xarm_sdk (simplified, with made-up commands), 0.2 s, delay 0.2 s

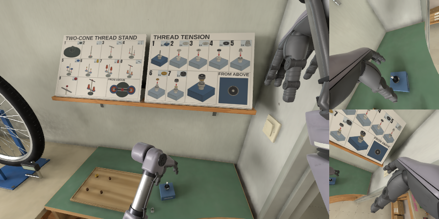R 592 -59 611, 0 0 -100, 100 0 0, 96, tips 15 -12 123, 26 105 124, 5 106 125, -16 106 122, -40 102 103. L 657 224 119, 0 0 -100, -89 46 0, 96, tips 15 11 123, 25 -101 125, 5 -104 125, -11 -40 66, -27 -38 60. Base. Head 25 25. Camera 243 40 688, 82 39 -42, 43 -90 0
right.set_servo_cartesian([592.2, -58.8, 611.0, 180.0, 0.0, 90.0])
right.set_gripper_position(850)
right.move_thumb(15.0, -12.1, 123.1)
right.move_index(25.9, 105.4, 124.4)
right.move_middle(5.0, 106.3, 125.3)
right.move_ring(-16.1, 106.2, 121.7)
right.move_little(-39.7, 102.0, 103.2)
left.set_servo_cartesian([656.8, 224.0, 119.1, 179.9, 0.1, -117.3])
left.set_gripper_position(850)
left.move_thumb(15.3, 11.0, 123.4)
left.move_index(25.5, -101.2, 125.2)
left.move_middle(5.0, -103.9, 125.0)
left.move_ring(-11.3, -39.8, 65.7)
left.move_little(-27.1, -37.7, 59.5)
base.move(0.0, 0.0, 0.0)
head.move(25.4, 25.2)

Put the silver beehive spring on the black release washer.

right.set_servo_cartesian([592.0, -58.7, 611.1, 180.0, 0.0, 90.0])
left.set_servo_cartesian([618.1, 232.2, 110.7, 179.9, 0.0, -117.3])
left.set_gripper_position(578)
left.move_thumb(15.4, -6.8, 124.3)
left.move_index(23.7, -81.9, 125.4)
left.move_middle(5.0, -85.4, 125.0)
left.move_ring(-11.3, -39.9, 65.8)
left.move_little(-27.1, -37.7, 59.6)
base.move(0.1, 0.0, 0.0)
